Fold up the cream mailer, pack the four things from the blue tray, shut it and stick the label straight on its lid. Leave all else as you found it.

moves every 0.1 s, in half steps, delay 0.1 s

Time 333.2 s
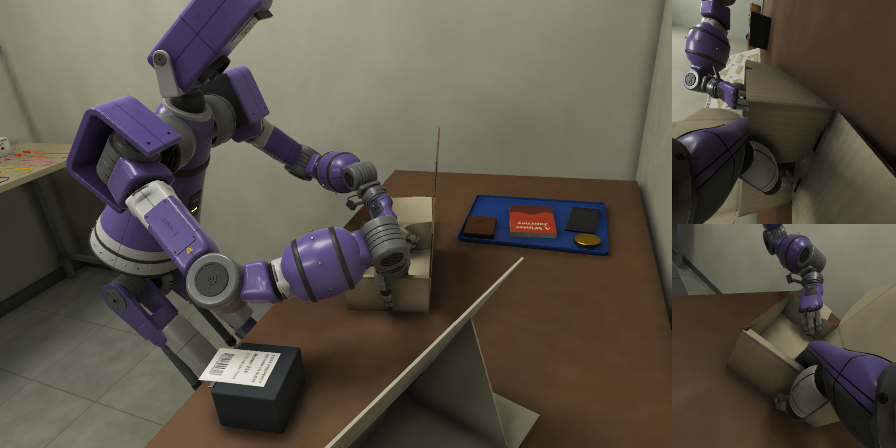C525 R513643455501600500520500598004t516541622i521560624m504560623r488563620e440604424 L531644513569571486521500598000t515462624i521449626m504450625r487452621e464613604

R496520504496498482500
R496522504495498480500
R494522506493500479500
R494520506495500477500
R494520506496500479500
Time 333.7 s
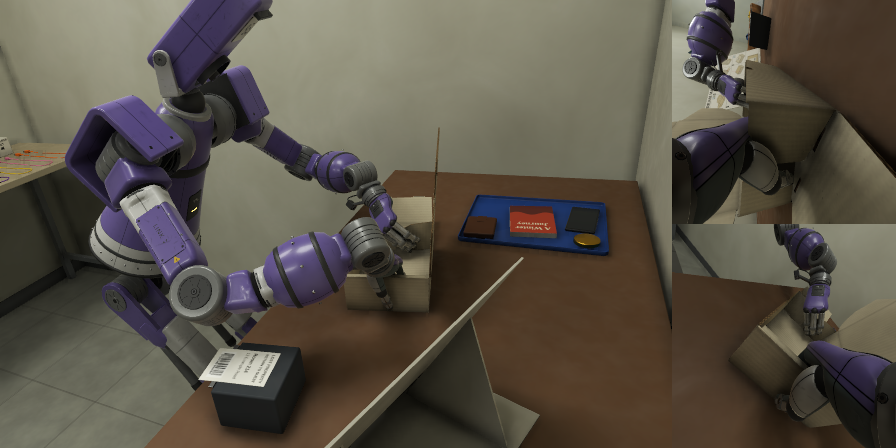C525 R512644455519598496521500598004t516541622i521560624m504560623r488563620e432608422 L531644513569571486521500598000t515462624i521449626m504450625r487452621e464613604

R496520504496498479500
R496518504496498482500e469510491
hold
R499516504499500499500
hold
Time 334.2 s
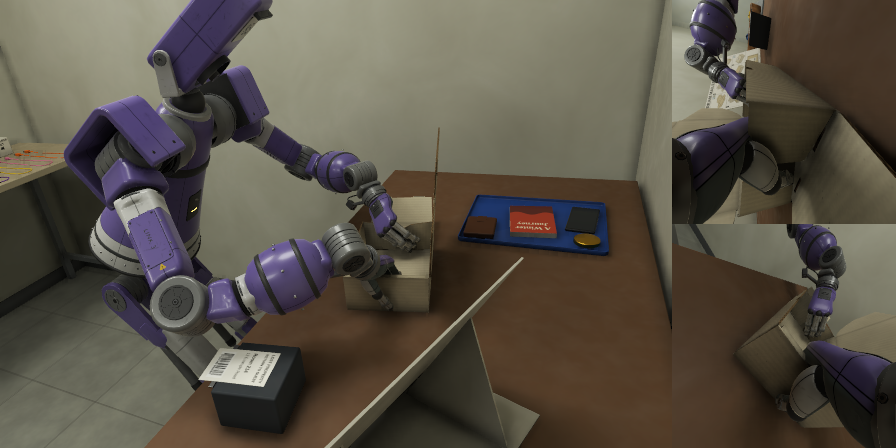C525 R512644455534594493520499598004t515541622i521560624m504561624r488563620e424611419 L531644513569571486521500598000t515462624i521449626m504450625r487452621e464613604

hold
R499516504500498500500
R499516504497498494500
R497518506496500487500
R496518504496500484500
R496518504497498486500
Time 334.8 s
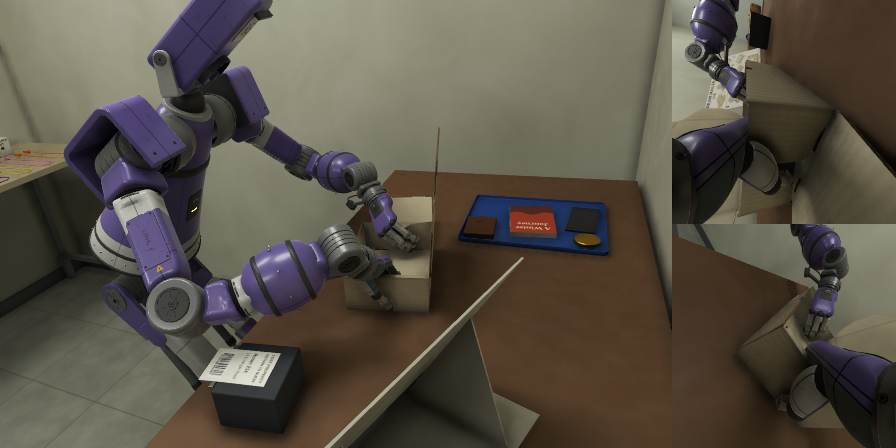C525 R512645455539592492521500598004t515541622i521560624m504561624r488563620e422612418 L531644513569571486521500598000t515462624i521449626m504450625r487452621e464613604

R496518504496498487500
R496518504495500486500
R496520504495498483500
R496520504497498483500
Ri499488496m501496499r500499500
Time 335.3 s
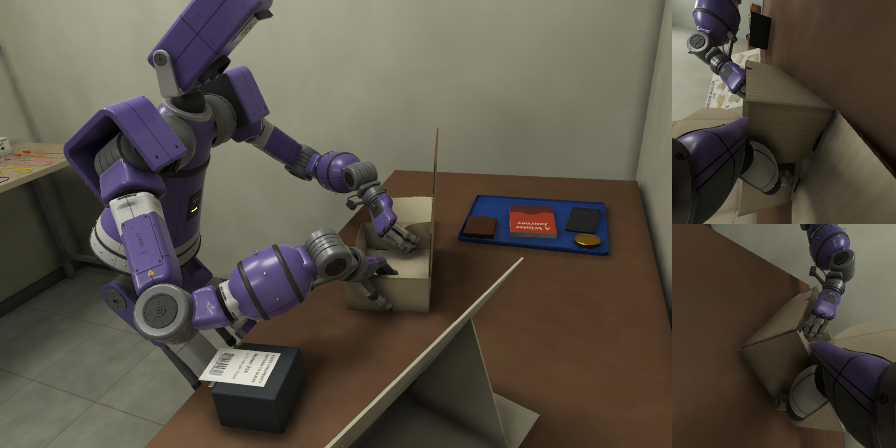C525 R512644455550586489521500598004t516540622i521559624m504560624r488563620e417613418 L531644513569571486521500598000t515461624i521449626m504450625r487452621e464613604

Li498522489m500502499
hold
Rm500496498r500499500
L501506501
L504506510
R496522501497496491500r500499500 L505506517
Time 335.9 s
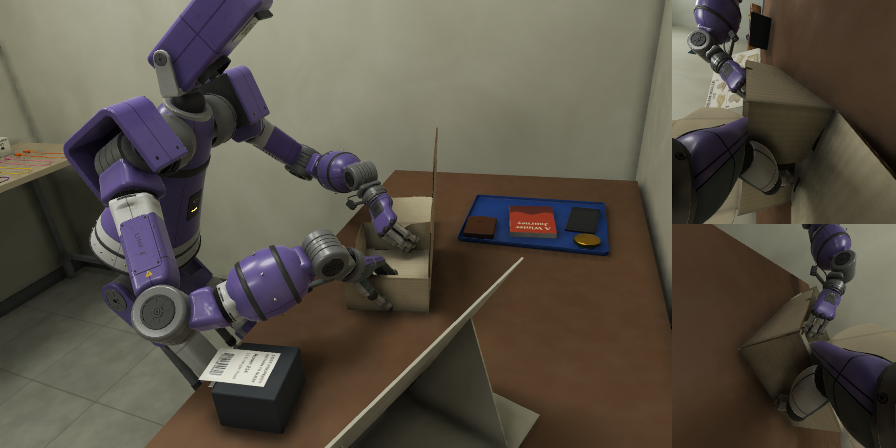C525 R512644455551585488522500598004t516540622i520558624m504559624r488561620e416614418 L531644514568572485521500598000t515461624i521449626m504450625r487452622e464613604

L507506521
L508508520
Lt502472486r501505498
hold
hold
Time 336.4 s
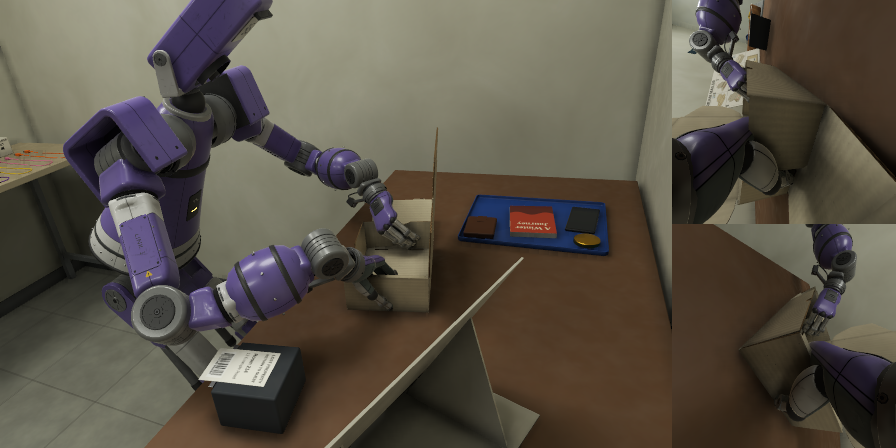C525 R512644455552585488522501598004t516540622i520558624m504559624r488560620e416614418 L531644517568572486521499598000t514462624i521450625m504449625r487449622e464610607

L506506506t501482493i499513495m500502499r501503499
Lt500497499i500502499m500501500r500501500
L504506504t500501500i499499500m500499500r500499500
L501506504499502499500i499497501m500498500r500498500
Lt500499499i500496501m500497500r500497500
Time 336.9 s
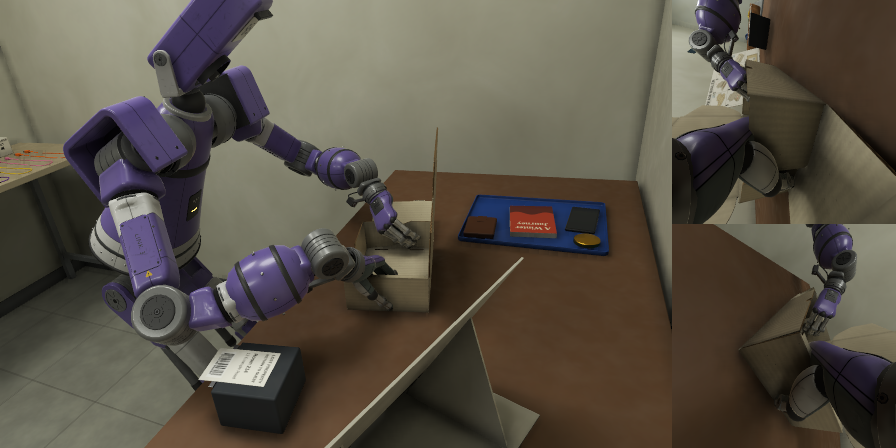C525 R512644455552585488522501598004t516540623i520558624m504559624r488560620e416614418 L531644517568572486521499598001t514466625i521451625m504448625r487449623e464610607

L497500503t500500499i500497499m500496500r500497500
L483486505t500506500i500489500m500491500r500490500
L470468509499502499500t500513500i500482499m500489500r500486499
L464454512500500503500t501516500i500483500m500488500r501482500
L471450519503496511500t501509500i500488500m500489500r501489499
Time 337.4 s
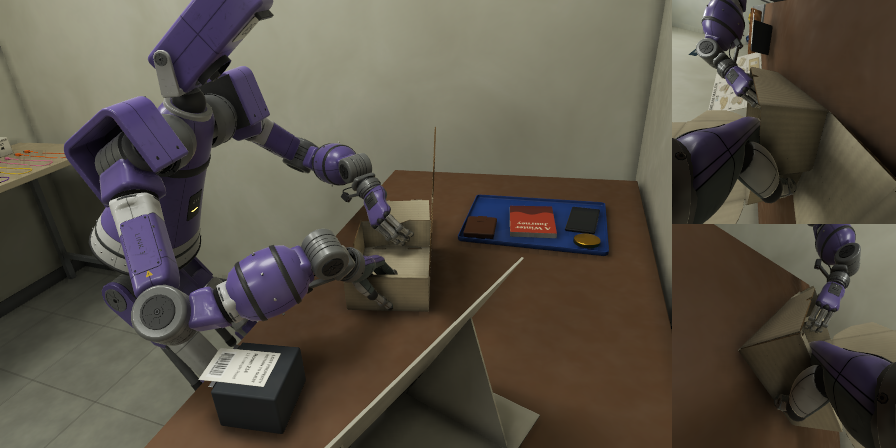C525 R512644456552585488521500598004t516540622i520559624m504559624r488560620e416614418 L527639519568572486521499598023t514474624i521436625m504437625r487435622e462609610

L489444532507490527500t500502500
L506438547511484540500
L515432553513482548500
L516432554513482551500
L516434554512482550500
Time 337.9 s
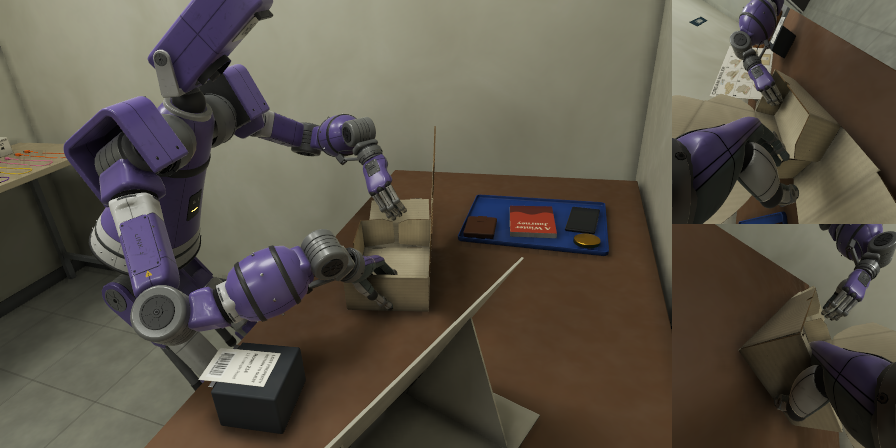C525 R512644456552584489521500598004t516540622i520559624m504559624r488560620e415614418 L524624530544590499510496599036t515479624i521428625m504428625r488427621e469598614

L516434557513482548500
L515436555513482548500
L515440550512482547500
L511462531508488531500
L505484511
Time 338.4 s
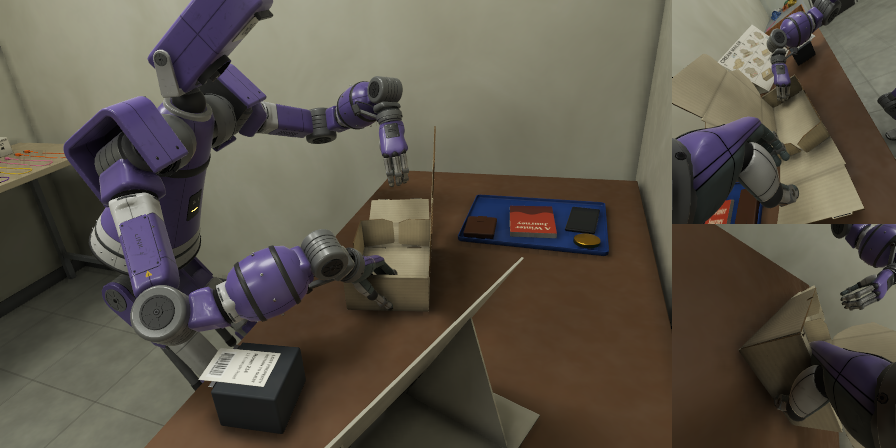C525 R512644456552584488521500598004t516540622i520559624m504559624r488560620e415614418 L526608545503599512498488599036t515479624i521428625m504428625r488427621e480588610

hold
hold
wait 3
L500502500
hold
hold
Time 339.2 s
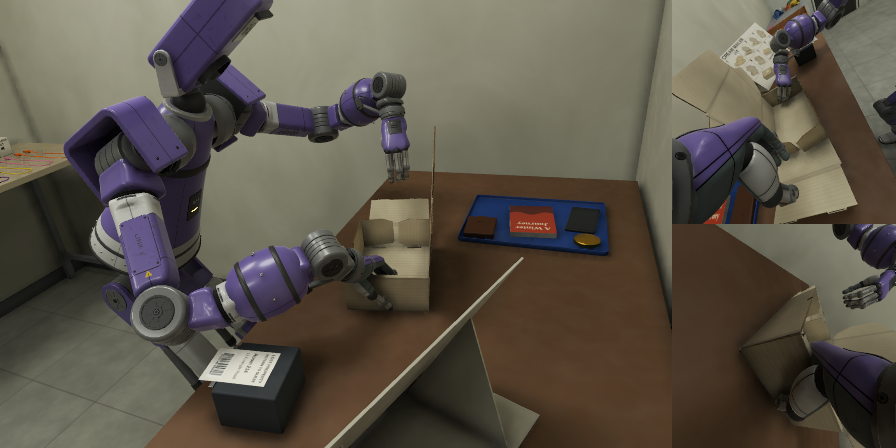C525 R512644456552584489521500598004t516540622i520559624m504559624r488560620e415614418 L526607546501599513497487599036t515479624i521428625m504428625r488427621e481587609

hold
Lt500502500i500497500m500499500
Lt500515501i500482499m500490500r500496500
Lt500535497i500467495m500472497r499483500
Lt500547487i500453485m500455490r499463494
Lt498538484m500459486r500455487
Lt498523485i500480489m500470485r501462484
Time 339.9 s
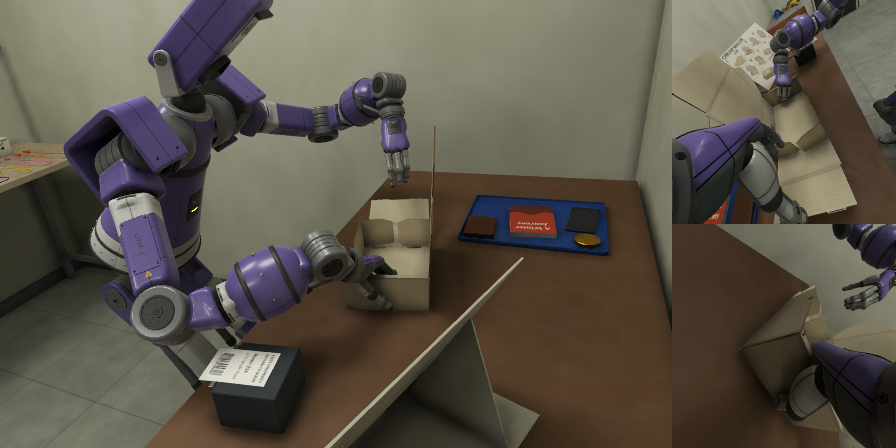C525 R512644456552584489521500598004t516540622i520559624m504559624r488560620e415614418 L526607546501599513497487599096t515513622i521393620m504399623r487408621e481587610

Lt501509492i500490493m500486491r501478488
Lt502504496m500494496r500491494
hold
L501508521501498501500
L504522562503496500500
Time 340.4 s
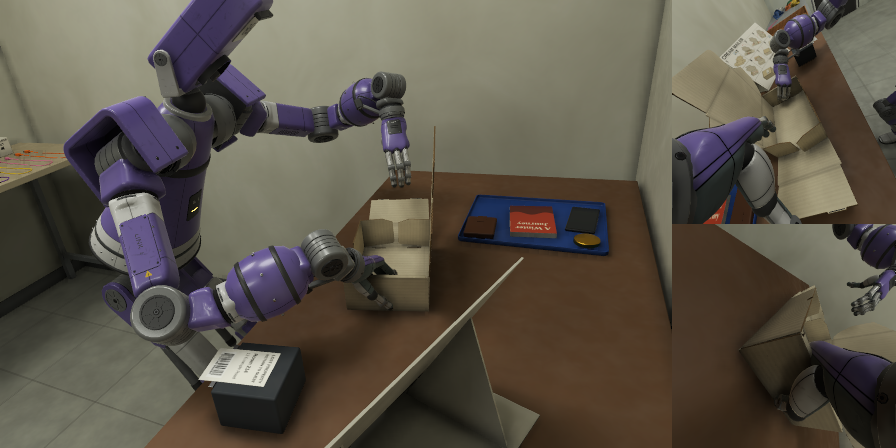C525 R512644456552584489521500598004t516540622i520559624m504559624r488560620e415614418 L526607546501599513497487599096t515536607i521370607m504370608r488369605e481587610

L507534593503494500500
L505538606503492500500
L505538606504492501500
L507536605504492501500
L505544592504494501500
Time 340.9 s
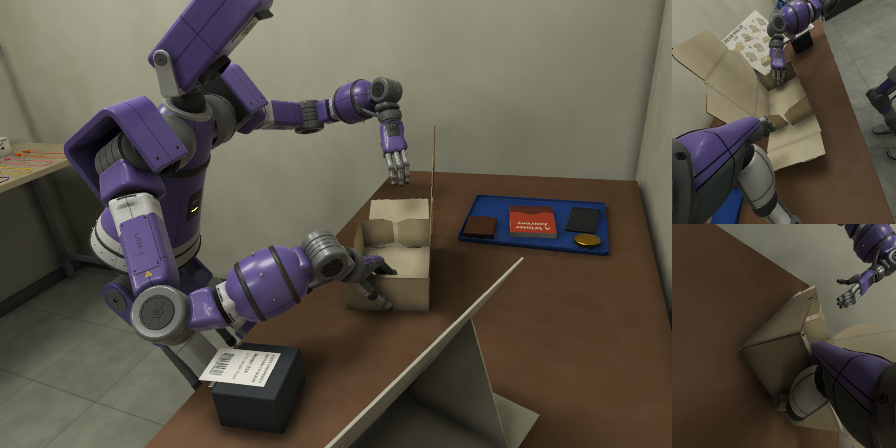C525 R512644456552584489521500598004t516540622i520559624m504560624r488560620e415614418 L527615568499599516492484598096t515536607i521370607m504370608r488369604e469582623

L504558571503496500500
L502578542501496501500
L501596516
L496596482
L491580447
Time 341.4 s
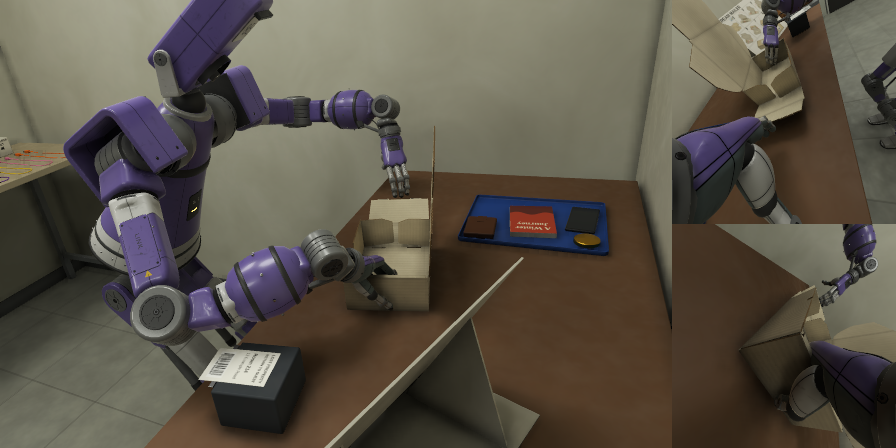C525 R512644456552584489521500598004t516540622i520559624m504560624r488560620e415614418 L527633585497599517488483598096t515536607i521370607m504370608r487369604e462580628

L490550443
L495522466
hold
hold
hold
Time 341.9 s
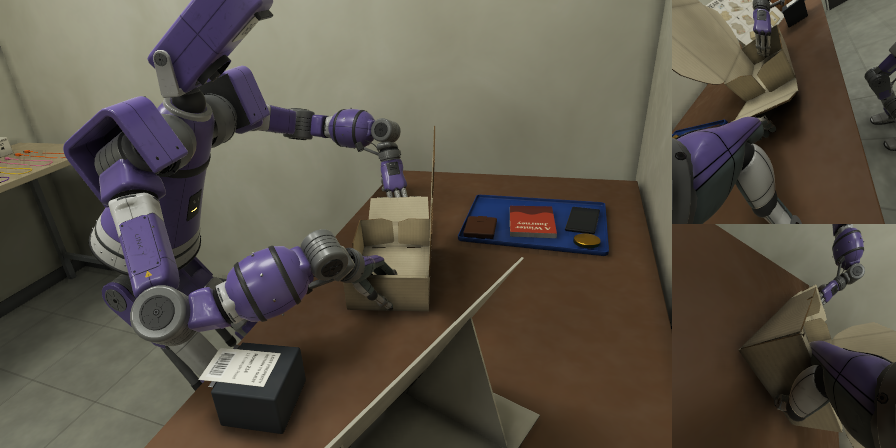C525 R512644456553584489521500598004t516540622i520559624m504560624r488560620e415614418 L526645576498598517488483598096t515536607i521370607m504370608r487369604e463588624

hold
L500496483500502500500t500495505i500506505m500505505r500505505
L499490467501504499500t500489509i500511509m500511509r500511509
L499486459500504500500t500489509i500512510m500512510r500512510
L499484459500506500500t500491506i500512509m500513509r500513509
R497520500 L501478460500508500500t500494503i500513508m500512508r500512508
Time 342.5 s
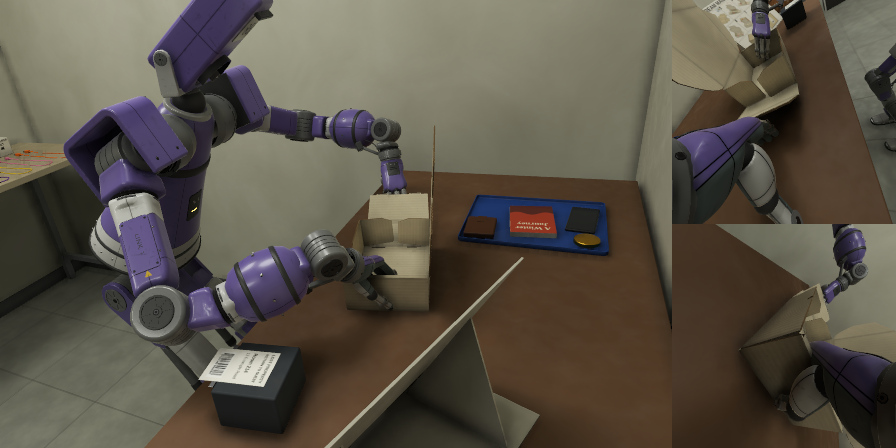C525 R512644456553584489521500598004t516540622i520559624m504560624r488560620e415614418 L526643570498598518490482598096t515527614i521380615m504379617r488379613e464589623

L501474460497508500500t500496502i500513507m500513506r500513506
L499470459494508500500t500496502i500513505m500513503r500513503
L499468459494510500500t500495503i500512503m500512501r500512501
L499468459494510500500t500493504i500508501m500511500r500511500
L501470458492510500500t500493504i500510500m500513500r500512500
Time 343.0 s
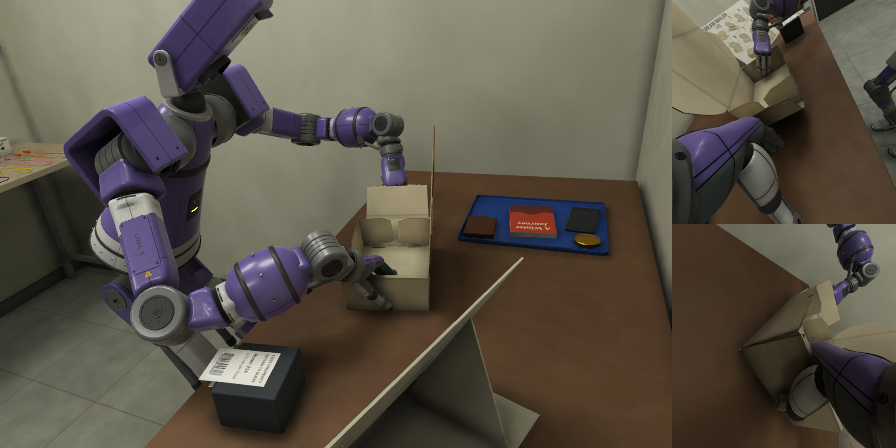C525 R512644456553584489521500598004t516540622i520559624m504559624r488560620e415614418 L525635559500599514498486599096t515517620i521402626m504402625r488401621e470592617

L499472456490510501500t500489503i500511500m500512500r500513500
L498474455490510501500t500488502i500511500m500512500r500512500
L498480452490508501500t500487501i500510500m500505500r500506500
L497484450490510501500t500490500i500504500m500503500r500504500
L497488453490510501500t500492499i500503500m500501500
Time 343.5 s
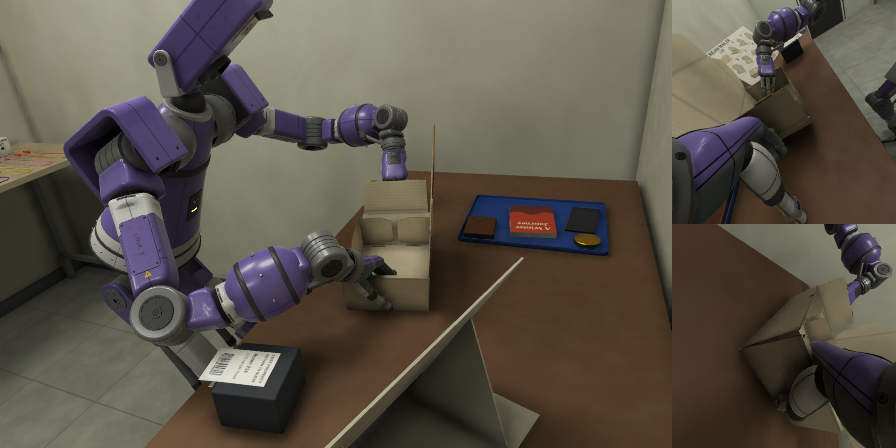C525 R512644456553584489521500598004t516540622i520559624m504559624r488560620e415614418 L525628548501600506506494600069t515501625i521416626m504419625r488417621e474594613

L498490455490510501500t500490500
R497520500 L501488460490508501500t500501500
L501486469490508501500t500493500i500506500m500502500
L501486472489506503500t501484499i500511499m500504499
L499488470487506501500t502474497i499514498m500506499
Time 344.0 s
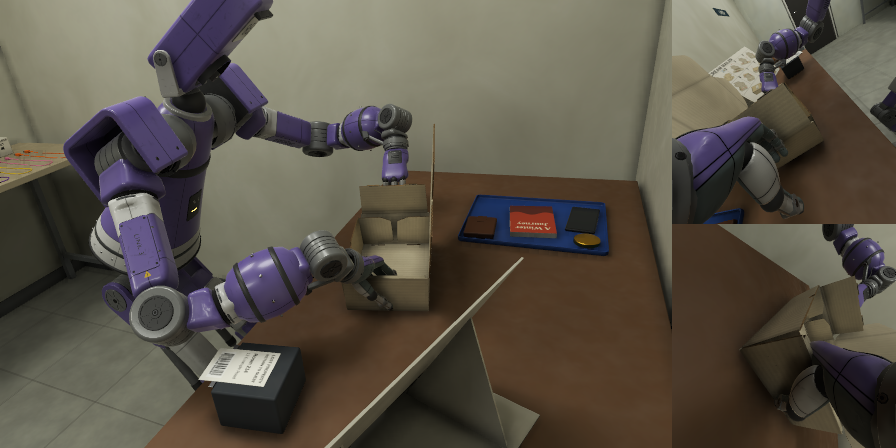C525 R512644456553584489521500598004t516540622i520559624m504559624r488560620e415614418 L524625537500600497515503599057t515493625i521421626m504421625r488419621e477597606

L498492472487506501500t500501500i500495500m500496500
L496494470489504503500t499509501m500493501
L498496469489502503500t499512501m500491501
L496498467489502503500m500494501
L495504469489500503500
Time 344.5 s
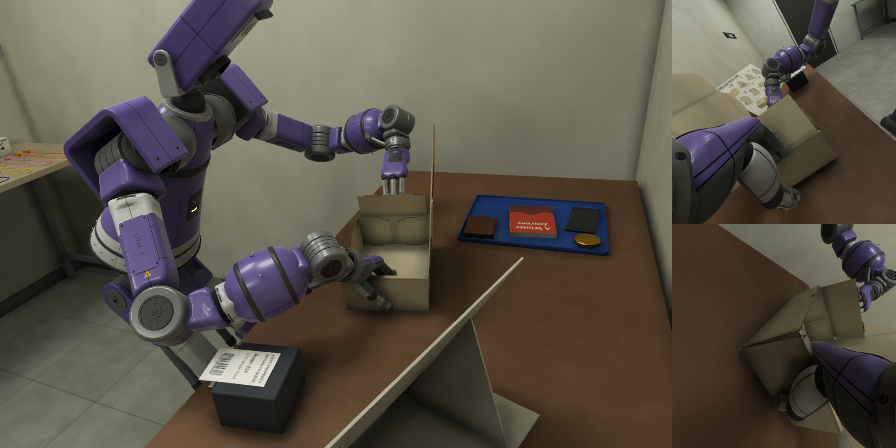C525 R512644456553584489521500598004t516540622i520559624m504559623r488560620e415614418 L523622529498599486518514597049t515485625i521421625m504422625r488419621e479600602

L494510467489500503500m500493501
L492516466491502503500i500493501m500490502
L494520467494502503500i500491501m500490502
Rr500499500 L496524470496500501500i500492501m500492502
L496524473497500500500i500494500
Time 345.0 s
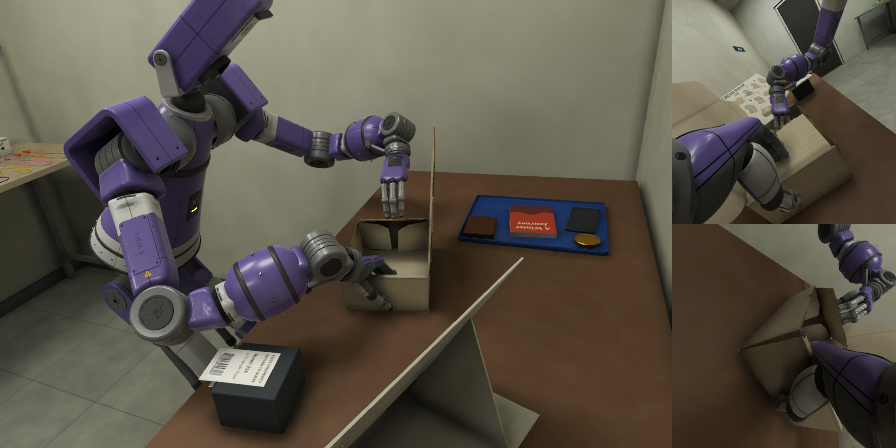C525 R512644456553584487522501598004t515539623i520558624m504559623r488560620e415614418 L522623521496597477519524595052t515487624i521422625m504419625r488419621e478603599

R499520499501496496500 L496524479499500501500i500498500m500496501
L497524483i500502500m500498500
Rr500499500 L499522487500500500500i500503500m500501500e499504499
L500518489i500503500
L500514492m500503500
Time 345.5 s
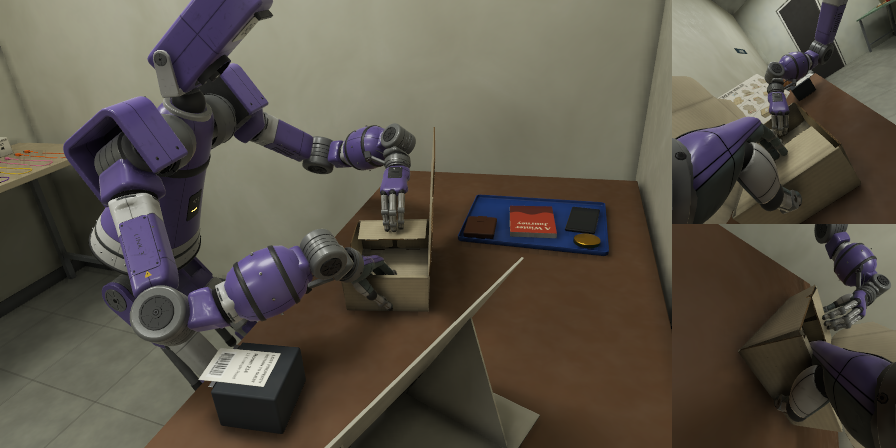C525 R512644456553584487522501598004t515539623i520558624m504559623r488560621e415614418 L521629516495597475519526595055t515487624i521419626m504415626r488419621e478606596

L500512492m500503500
L500510494m500503499
Lm500503499
Li500501499
Lt500499500
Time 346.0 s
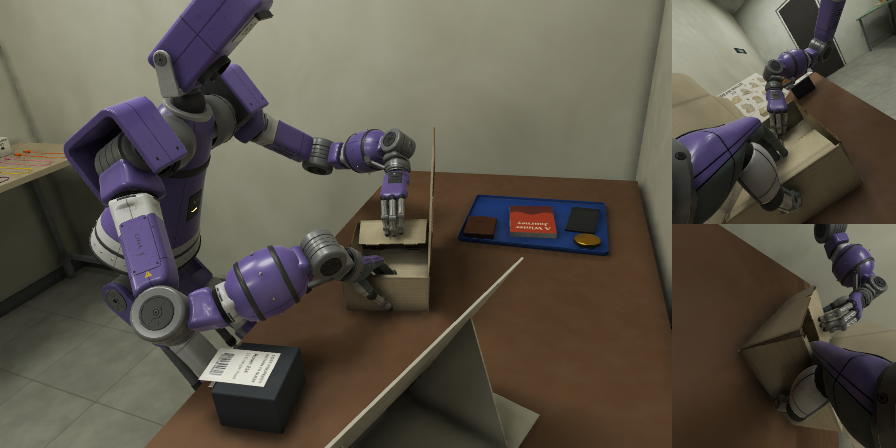C525 R512644456553584487522501598004t515539623i520558624m504559623r488560621e415614418 L520631514495597475519526595054t515488624i521420625m504418625r488419621e477607596

Lt500495500i500503500r500502500
L510510499506498500500t500492499i500504500m500502500r500505500
L517518497510496499500
L514520497511498497500t500493500i500504500m500503500r500504500
L508520500511500497500t499494500i500504500m500503500r500503500
L504520501511500497500t499494500i500504500
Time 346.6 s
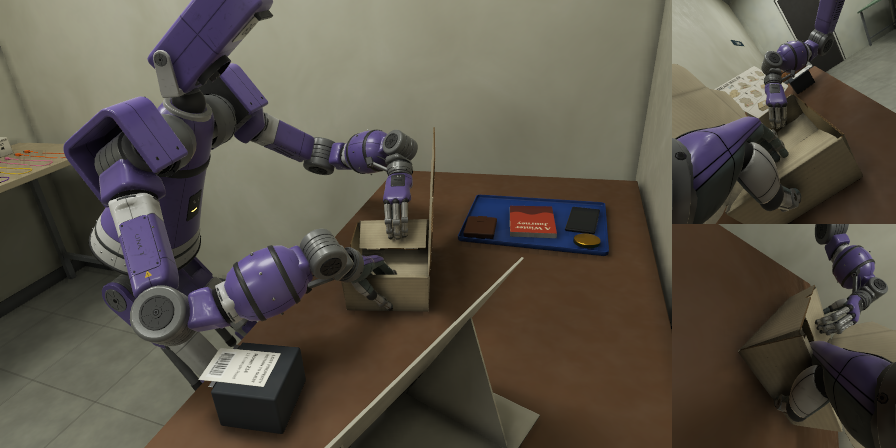C525 R512644456553584487522501598004t515539623i520558624m504559623r488560621e415614418 L523634515497598481518519596047t516483624i521423625m504421625r488425621e479606594

L504518501513500499500t500494500i499505500m500503500r500503500
L503516503513500499500i499505500
L503514503511500497500t500495499i500505500m500503500r500503500
L503512503511500497500t500494499i500506500m500503500r500503500
L503510503511500497500i500505499r500503500
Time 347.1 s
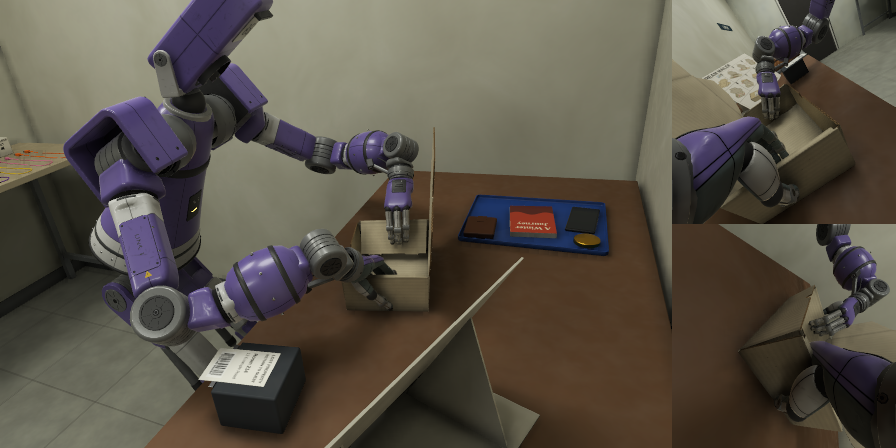C525 R512644456553584487522501598004t515539623i520558624m504559623r488560621e415614418 L523637516498600491518509598037t515478624i521427625m504425625r488429621e481605593

L501510504510500499500t500496499i500505499m500503499r500503500
L501508504508500500500t500495499i500505499r500503500
L504506504507498499500t500494499m500503499
L504506504506500497500t500494499i500505499m500502500r500501500
L501504504504500499500t500494499i500506499m500502500r500501500
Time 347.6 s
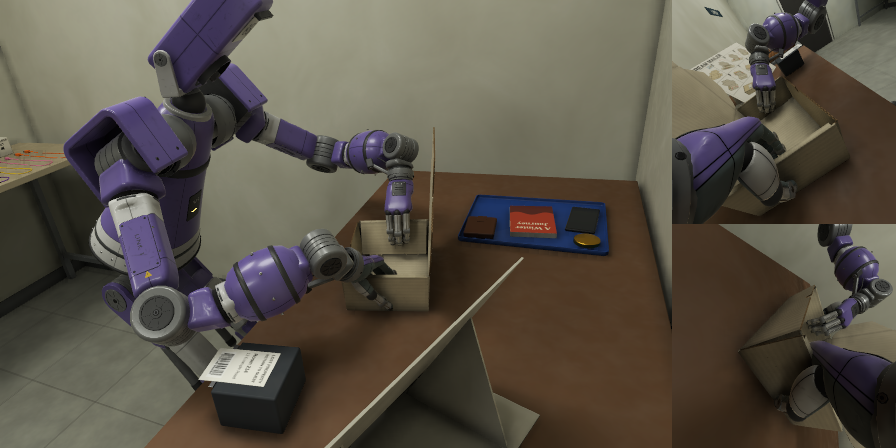C525 R512644456553584487522501598004t515539623i520558624m504559623r488560621e415614418 L523639517499600498518502598028t515473623i521432625m504429624r488432621e481605593

L503504503t500494499i499507499m500502500r500502500
L503504503t500494499i499507499m500503500r500501500
L503502503t501492499i499508499m500503500r500502500
Lt501491498i500510498m500503500
L503502503t501490497i500512497m500504499r500503499
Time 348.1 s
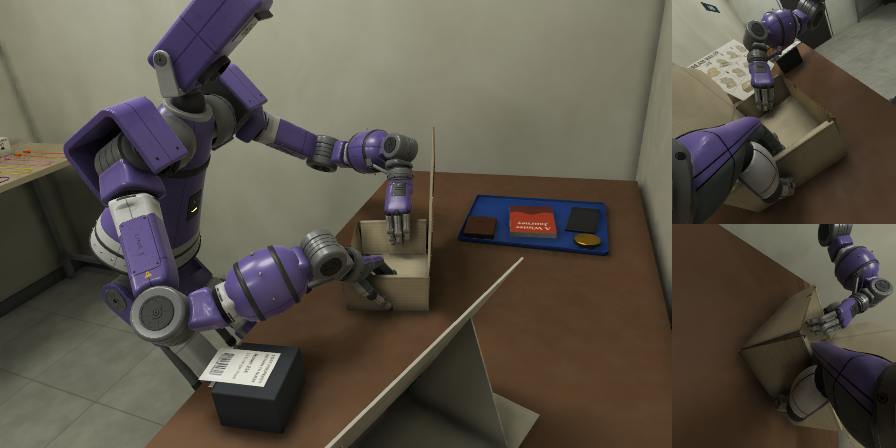C525 R512644456553584487522501598004t515539623i520558624m504559623r488560621e415614418 L523639518500600499518501598021t515469623i521433625m504432624r488433621e481604593

L503502503t501488497i500513497m500505499r500503499
L503500503t501487496i499514496m500505499r500503499
Lt501486496m500505499
L503500503t501484495i499515496m500506499
Lt501483494i500515495m500506498r500503499
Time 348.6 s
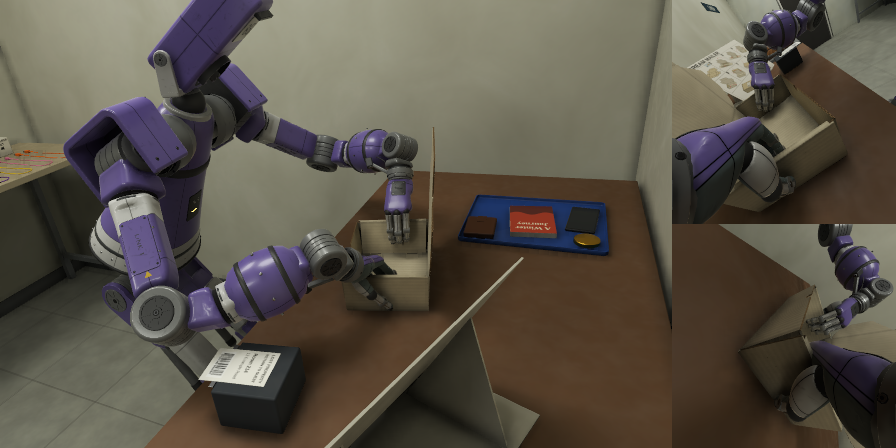C525 R512644456553584488521501598004t515539623i520558624m504559623r488560621e415614418 L523638518500600499518501598018t515467623i521435625m504434625r488435621e481604593

L504500501t501482494i500516495
Lt501481493i499517494m500507497
hold
Lt501479492i499518494
Lt502478492
Lt502477491i499519493m500508497
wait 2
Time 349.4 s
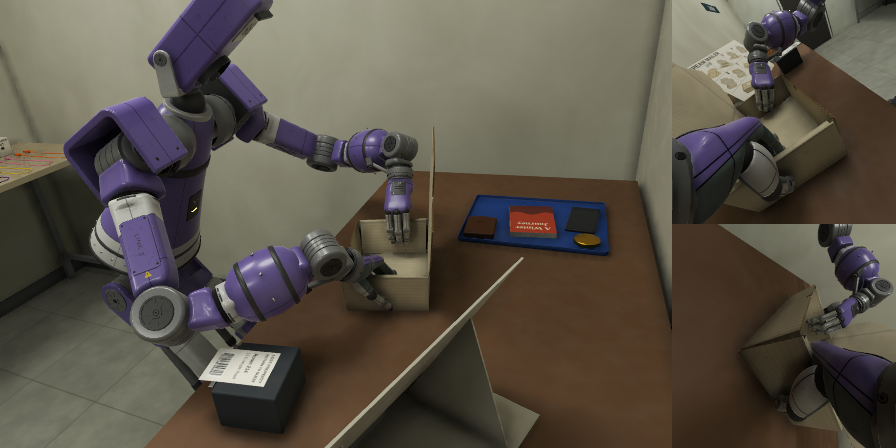C525 R512644456553584488521501598004t515539623i520558624m504559623r488560621e415614418 L523638518500600499518501598018t515467623i521435625m504434625r487435621e481604593

hold
L504498504
L504496504
hold
hold
hold
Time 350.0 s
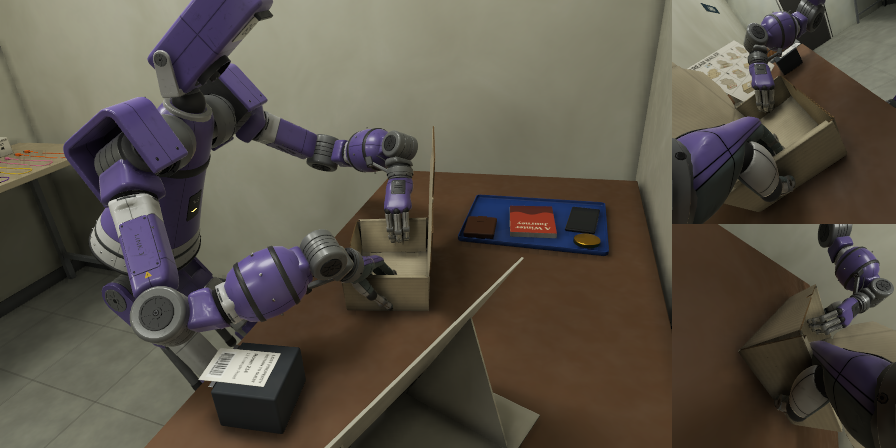C525 R512644456553584488521501598004t515539623i520558624m504559623r488560621e415614418 L523638518500600499518501598017t515467623i520435625m504434625r487435621e481604593

L506496506
L506494506
L506494506t501479492m501509497r501503499
hold
hold
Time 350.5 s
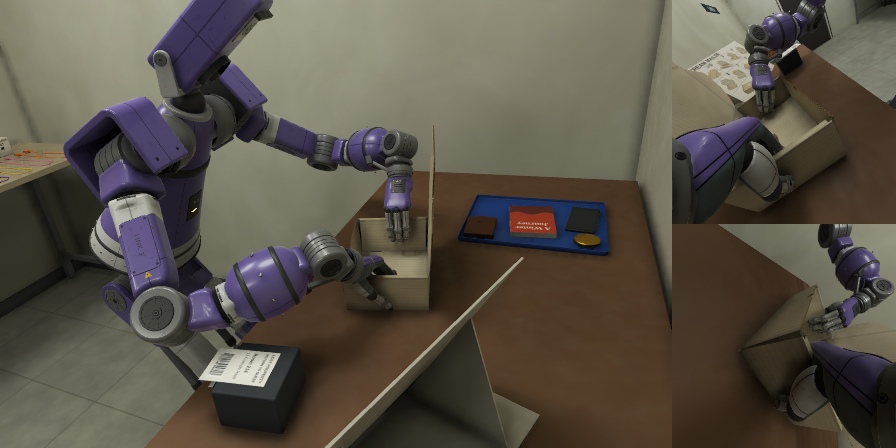C525 R512644456553584488521500598004t515539623i520558624m504559623r488560621e415614418 L523637519500600499518501598016t515466623i520435625m504434625r488435621e482604594

hold
hold
L504496504
L506494506
L506494506
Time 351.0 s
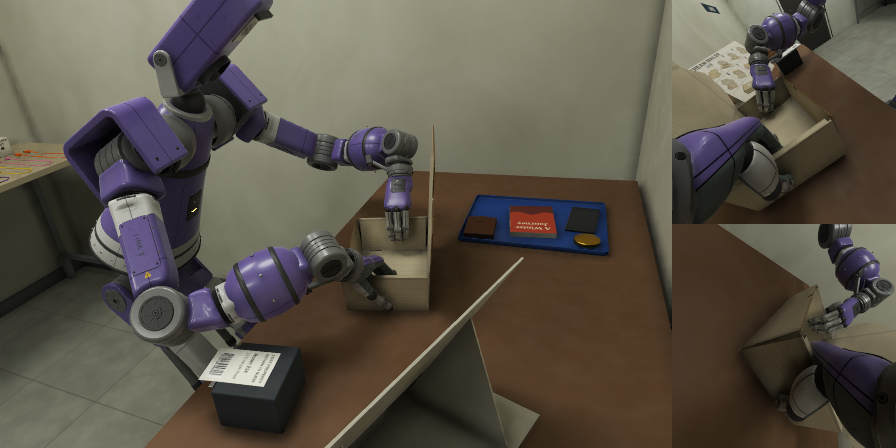C525 R512644456553584489521500598004t515539623i520558624m504559623r488560621e415614418 L523637519500600499518501598015t515465623i520435625m504435625r488435621e482604594

hold
Lt501482493m500509496r500503499
hold
hold
hold
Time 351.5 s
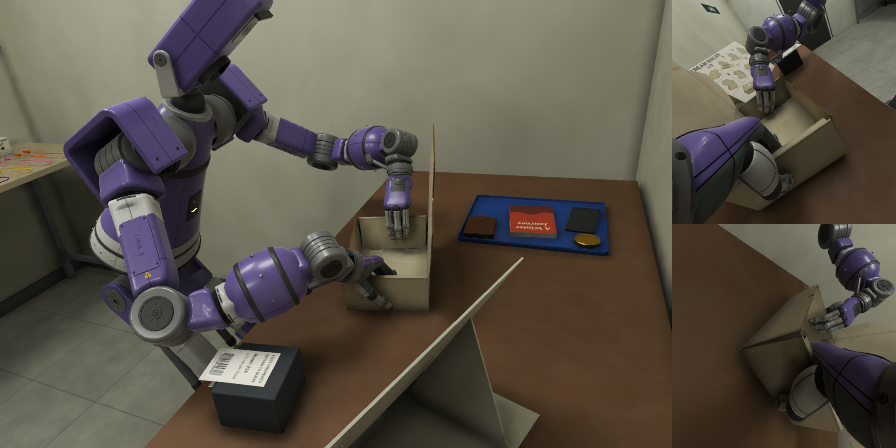C525 R512644456553584489520500598004t515540622i520558624m504559623r488560621e415614418 L523636519500600499518501598014t515464623i520436625m504435624r488436620e482603594

hold
hold
hold
hold
hold
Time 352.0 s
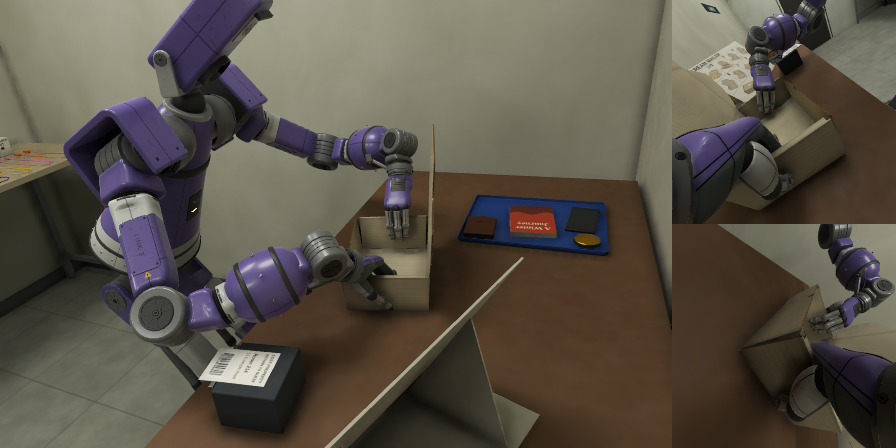C525 R512644456553584489520500598004t515540622i520558624m504559623r488560621e415614418 L523636519500600500518500598013t515464623i520436625m504436624r488436620e482603594

hold
hold
hold
Lt501484494
hold
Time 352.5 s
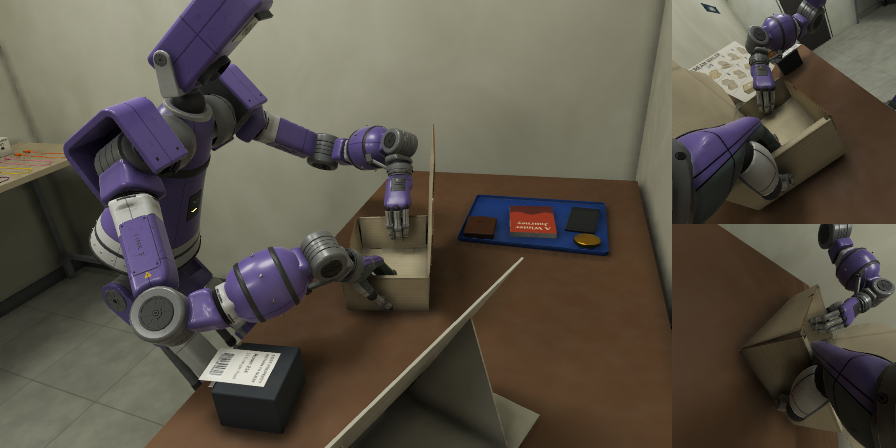C525 R512644456553584489520500598004t515540622i520558624m504559623r488560621e415614418 L523636519500600500518500598012t515464623i520437625m504436624r488436620e482603594

hold
hold
hold
hold
hold
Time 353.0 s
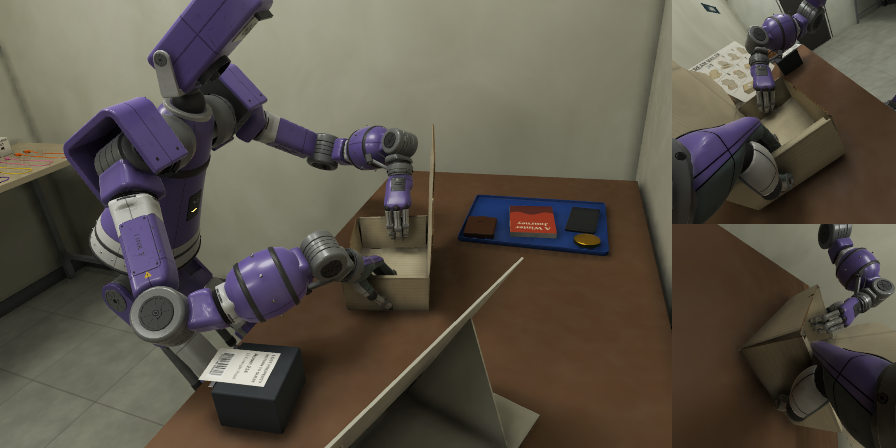C525 R512644456553584489520500598004t515540622i520558624m504559623r488560621e415614418 L523636519500600500518500598012t515464623i520437625m504436624r488436620e482603594

Lt500484494i500517494m501508496
Lt500487496i500514496m500507497r500502500
L506502500501500499500t500495499i500505499m500503499r500501500
L506506500t500501500i499499500m500499500r500499500
L507508499m500498500r500498500
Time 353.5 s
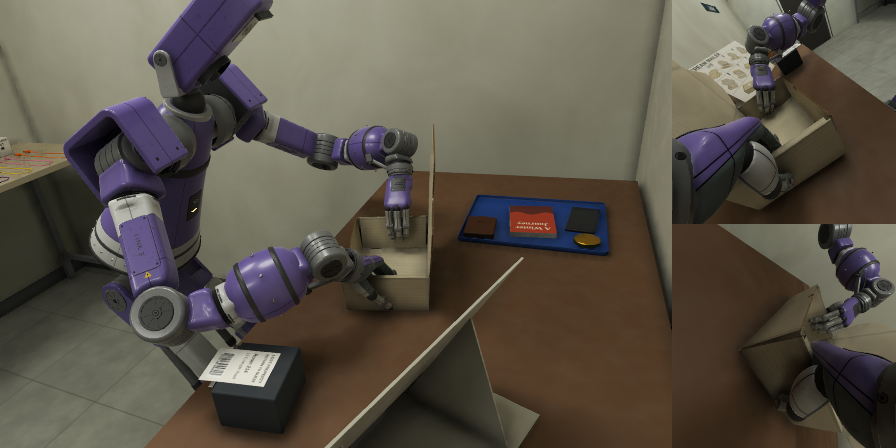C525 R512644456553584489521500598004t515539622i520558624m504559623r488560621e415614418 L523636519500600500518500598012t515464623i521437625m504437624r488437620e482603594

L507510496t500502499i500498499m500498500r500497500
L504510493t500502500i500498500m500498500r500497500
L502510490t500507500i500495500m500495500r500495500
L499510490t500515501i500490501m500490501r500490501
L499512490t500517501m500492501r500492501
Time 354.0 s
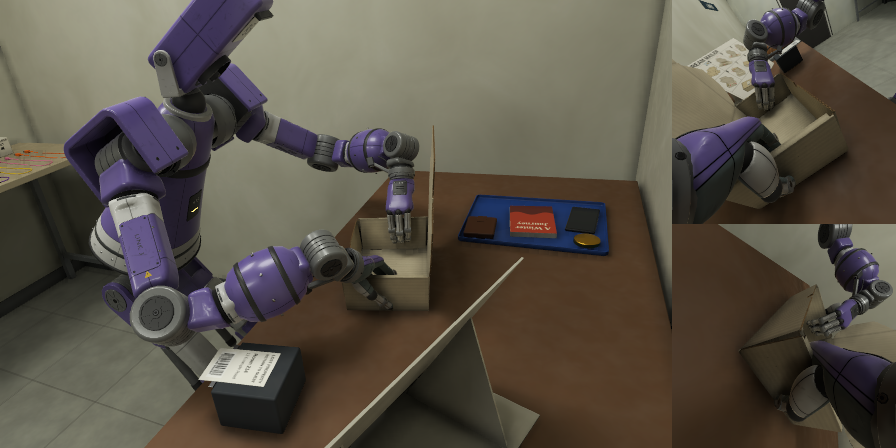C525 R512644456553584488521500598004t515539623i520558624m504559623r488560621e415614418 L524639518500600500518500598021t515469623i520433625m504433624r488432620e482604593

L500514494t500510501i501495500
L500514497t500503501
L501510499
L501504499t500499500r500499500
hold
